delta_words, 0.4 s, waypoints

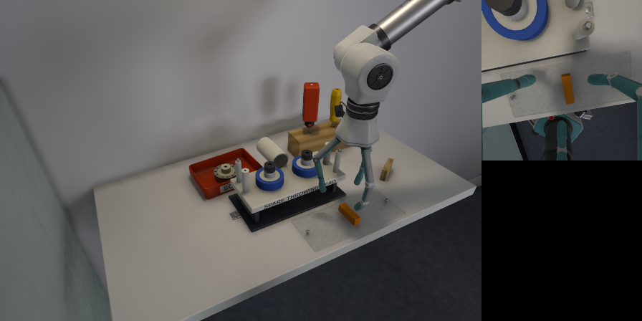R 223 506 572, 0 100 1, 96 0 -27, 87, tips 0 -50 200, 43 25 200, -43 25 199. Base. Camera 586, -3 58 81, 100 4 0

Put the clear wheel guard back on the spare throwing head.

R right 12 down 15 near 4 ccw 10 open 1t500500500i500500500m500499500 B500500500
